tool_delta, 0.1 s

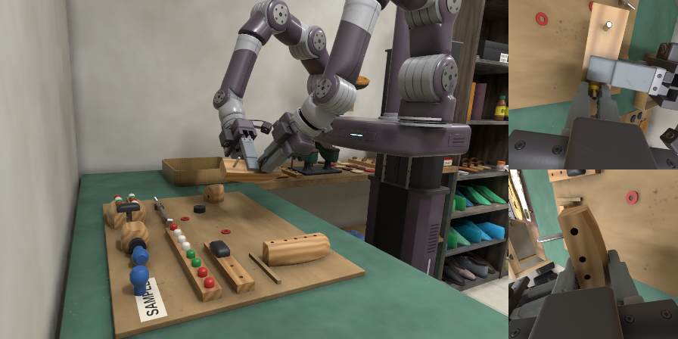R -10 155 758, 28 71 -64, -41 69 59, 38. L 34 134 754, -55 71 44, -31 -66 68, 14. Base. Camera 298, 1 19 98, 100 -3 0

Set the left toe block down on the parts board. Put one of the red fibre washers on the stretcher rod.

R500500500500500500491 L500500500500500500510 B500500500
